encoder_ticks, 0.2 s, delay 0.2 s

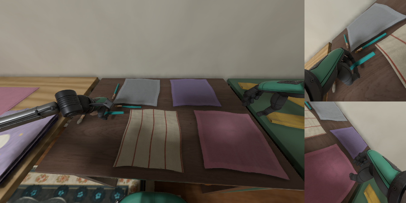R joints -33 78 58 126 85 -68 7, 444 -367 904, 0 -1 -100, 94 35 0, 35, tips 15 22 124, 21 72 125, 4 72 125, -12 73 122, -28 75 109. L joints 68 77 -68 130 43 -65 65, 479 228 797, 1 0 -100, -100 -6 -1, 3, tips 18 -34 105, 18 -59 108, 6 -45 64, -10 -41 58, -22 -41 52. Torso joints 153. Base. Head 3 32. Camera 182 -19 1197, 70 6 -71, 5 -100 -3
1674,2939,2711,3484,3011,1279,2123,35,15,22,124,21,72,125,4,72,125,-12,73,122,-28,75,109,2825,2921,1274,3531,2538,1304,2786,3,18,-34,105,18,-59,108,6,-45,64,-10,-41,58,-22,-41,52,153,0,0,2048,2082,2411

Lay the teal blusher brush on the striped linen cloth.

1674,2939,2711,3484,3011,1279,2123,36,15,22,124,21,73,125,4,72,125,-12,73,122,-27,75,109,2834,2858,1275,3587,2507,1210,2843,0,18,-35,104,19,-56,106,6,-45,64,-11,-41,58,-21,-41,52,153,0,0,2048,2082,2411
